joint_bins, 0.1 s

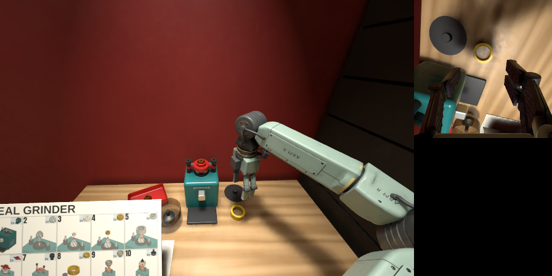R joints 52 103 -73 110 -72 100 113, 662 41 161, 0 0 -100, -78 -62 0, 70. Torso joints 599. Base. Camera 242 30 576, 83 29 -47, 33 -94 0

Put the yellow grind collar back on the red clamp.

129 122 120 133 119 122 120 150 128 128 128 128
